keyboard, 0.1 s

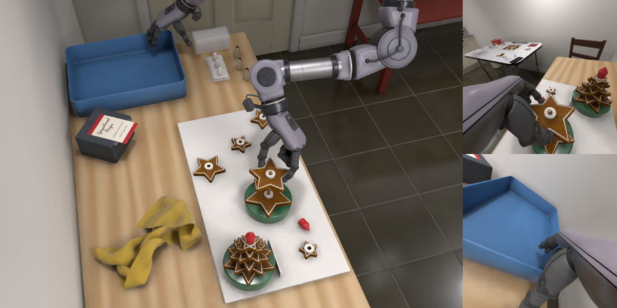R -204 1009 1267, 0 100 0, -100 0 -5, 96, tips 15 -12 123, 26 105 124, 5 106 125, -16 106 122, -40 102 103. L 98 925 692, -29 89 -36, -85 -6 52, 34, tips 15 -11 125, 23 -76 125, 5 -45 63, -12 -43 56, -28 -40 51. Base. Camera 1062, -1 78 63, 100 1 0

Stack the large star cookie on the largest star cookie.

L> f14 x15
